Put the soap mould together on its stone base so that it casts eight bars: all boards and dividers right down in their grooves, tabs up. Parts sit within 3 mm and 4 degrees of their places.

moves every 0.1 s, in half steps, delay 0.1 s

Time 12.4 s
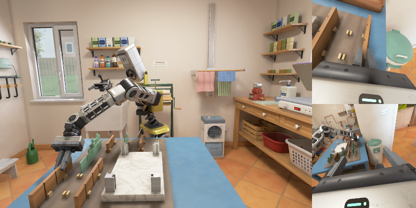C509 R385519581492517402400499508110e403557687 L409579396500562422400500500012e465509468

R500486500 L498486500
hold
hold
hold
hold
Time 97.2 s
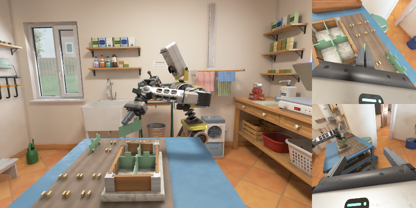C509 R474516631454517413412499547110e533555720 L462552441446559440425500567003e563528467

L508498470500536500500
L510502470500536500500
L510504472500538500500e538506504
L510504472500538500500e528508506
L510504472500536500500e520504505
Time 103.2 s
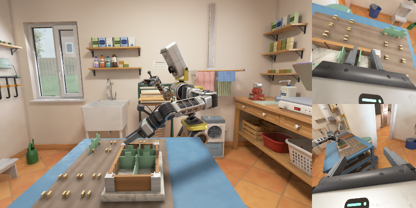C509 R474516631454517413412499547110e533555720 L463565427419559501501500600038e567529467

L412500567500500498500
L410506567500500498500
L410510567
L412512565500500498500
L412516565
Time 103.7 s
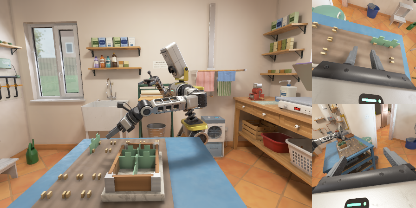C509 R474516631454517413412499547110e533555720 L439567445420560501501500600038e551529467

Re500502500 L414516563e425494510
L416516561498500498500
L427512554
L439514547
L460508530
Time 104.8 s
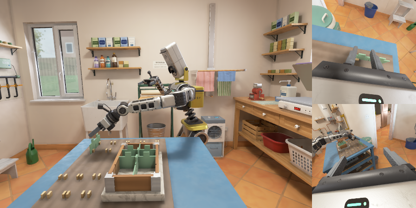C509 R474516631454517413412499547110e533555720 L415571463421561501501500600038e529528472

L486524497502498498500
L488530499
L496526500
L500520500
L500514500
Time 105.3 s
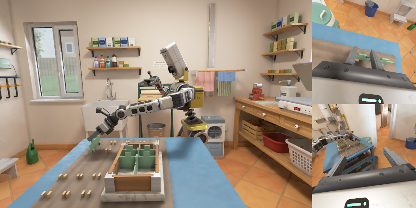C509 R474516631454517413412499547110e533555720 L413577462421562500500500600038e526530473

hold
hold
L500500498500500500462
hold
hold
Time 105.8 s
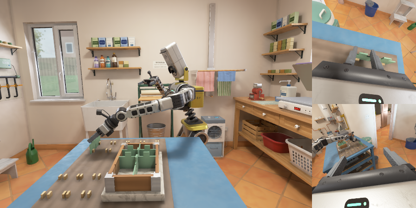C509 R474516631454517413412499547110e533555720 L413579462421562500500500600023e526531473

hold
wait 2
L500478500
L502454494500498500500
L518442473500486500500
L537446448500472500500
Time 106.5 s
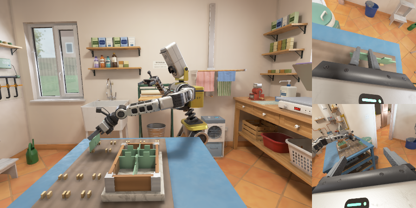C509 R474516631454517413412499547110e533555720 L414572461421562499498500600023e528528472

L548454433500464500500
L550460431500464500500
L552466431500464500500
L554468431500462500500
L556470431500462500500
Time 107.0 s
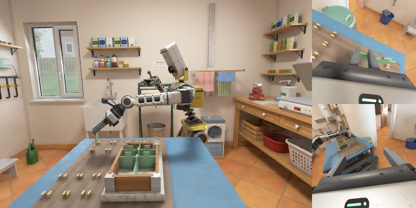C509 R474516631454517413412499547110e533555720 L427561443426562474466500594023e540524469

L558472431500462500500
L558474433500462500500
L560474433500462500500
L562476435500464500500
L564478435500464500500
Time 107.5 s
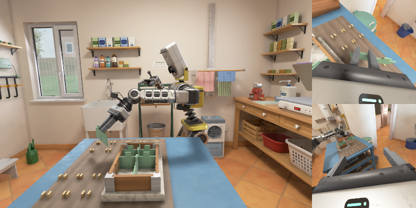C509 R474516631454517413412499547110e533555720 L443554425440562450436500577023e547524468

L566480438500462500500
L566480440500462500500
L568482440500462500500
L569486442500464500500
L571490444500464498500
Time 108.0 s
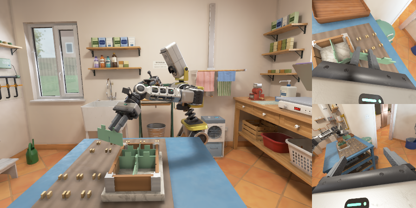C509 R474516631454517413412499547110e533555720 L461548409460562432414499550023e551525467

L571492446500462498500
L569496448500462500500
L571502450498462500500
L573514452498464500500e504498502
L569526456500466500500e504496500
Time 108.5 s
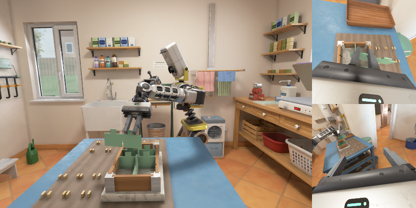C509 R474516631454517413412499547110e533555720 L480548394486562423402500518023e553525467

L550538467500474500500
L529546482500484500500
L512536493
L506518498
L500508500500500500500
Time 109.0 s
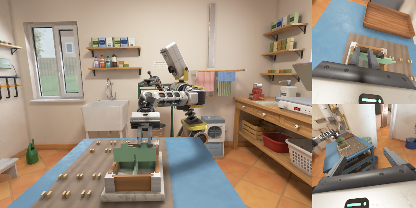C509 R474516631454517413412499547110e533555720 L490557388499562421400500501023e553526467

hold
hold
L500498502
hold
hold
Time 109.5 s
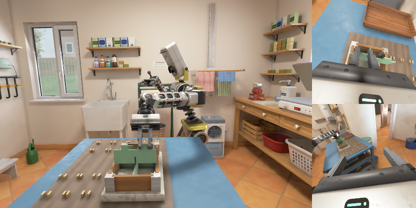C509 R474516631454517413412499547110e533555720 L490558388499562421400500501023e553526467

hold
L500502500
L500506500500498500500
L500510500
L500510500
L500510500
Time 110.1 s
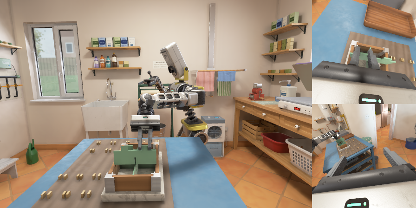C509 R474516631454517413412499547110e533555720 L490559388500562421400500500023e553526467

L500510500
L500510500
L500510502
L500512502
L500512500
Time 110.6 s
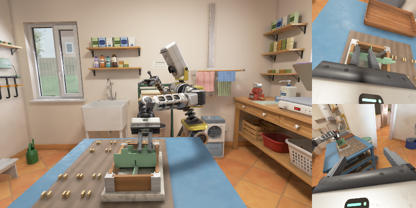C509 R474516631454517413412499547110e533555720 L490562388500562421400500500023e553526467

L500510500
L500510500
L500510500
L500510500
L500510500
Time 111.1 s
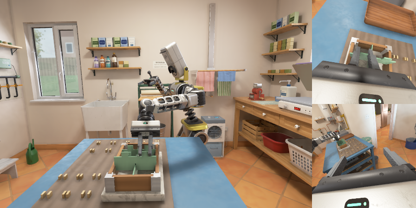C509 R474516631454517413412499547110e533555720 L490565388500562421400500500023e553527467

L500512500
L500512500
L500510500
L500510500
L500510500
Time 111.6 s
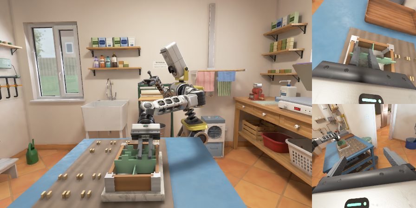C509 R474516631454517413412499547110e533555720 L490568388500562421400500500023e552527467

L500510500
L500510500
L500512500
L500512500
L500510500
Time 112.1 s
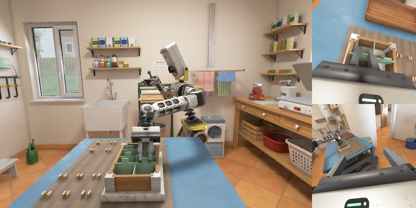C509 R474516631454517413412499547110e533555720 L490571388500562421400500500023e552527467

L500508502
L500506502
hold
hold
L500502500500500500515
hold
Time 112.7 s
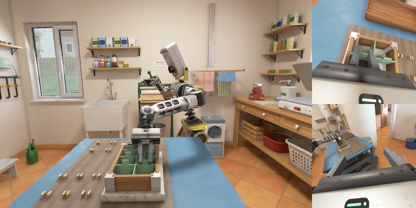C509 R474516631454517413412499547110e533555720 L490572388500562421400500500023e552528467

hold
hold
L500494500
L502472500
L504448506500500500511
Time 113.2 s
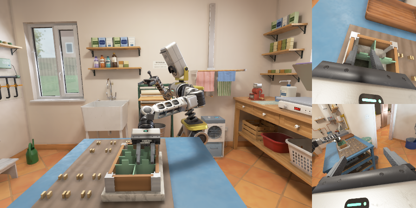C509 R474516631454517413412499547110e533555720 L490571388500562421400500500038e552527467

L513430527
L523422545500500500512
L533420560
L534424564
L533428562
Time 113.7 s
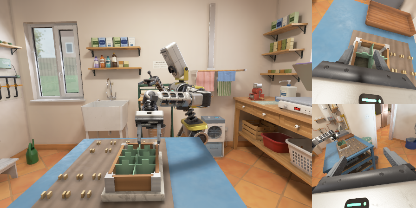C509 R474516631454517413412499547110e533555720 L495552399499562421400499500060e564528467

L529434558
L525446550
L520460539e508508502
L511478521e502506502
L504492506e498502502
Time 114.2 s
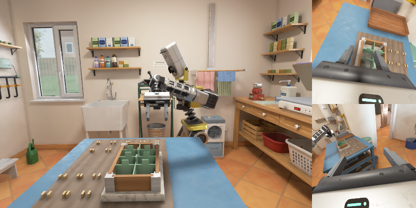C509 R474516631454517413412499547110e533555720 L502537412499561421400499500060e568530468

Le498500502
hold
hold
hold
hold
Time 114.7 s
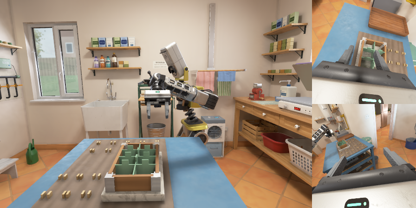C509 R474516631454517413412499547110e533555720 L502537413500562421400500500060e568530468

hold
hold
hold
hold
hold
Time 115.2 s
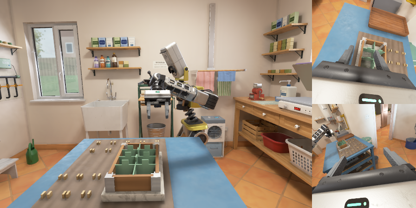C509 R474516631454517413412499547110e533555720 L502537412500562421400500500060e568530468

hold
hold
hold
hold
hold
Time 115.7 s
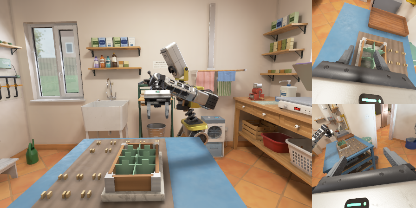C509 R474516631454517413412499547110e533555720 L502537412500562421400500500060e568530468

done
